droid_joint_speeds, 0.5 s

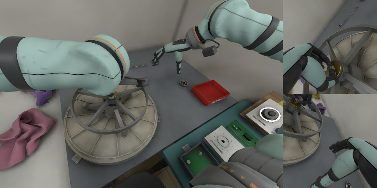R joints -41 106 71 118 131 -70 19, 431 -322 194, 0 -1 -100, 82 57 0, 81, tips 13 -10 103, 20 89 104, 5 90 105. L joints 117 27 -73 110 107 -113 136, 423 -97 150, -1 -1 -100, -99 16 1, 3, tips 14 -27 89, 15 -49 91, 6 -37 55. Torso joints 172. Base. Head -30 38. Camera 181 -44 434, 53 -39 -75, -48 -87 11

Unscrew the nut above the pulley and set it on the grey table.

[0.01, 0.01, 0.01, -0.01, 0.01, -0.01, 0.01, 0.00, 0.000, 0.000, 0.000, 0.000, 0.000, 0.000, 0.000, 0.000, 0.000, -0.24, 0.06, 0.22, 0.09, -0.19, 0.04, -0.45, 0.87, 0.000, 0.012, 0.000, -0.001, -0.015, -0.001, 0.000, 0.000, 0.000, -0.003, 0.000, 0.000, 0.000, 0.00, 0.00]
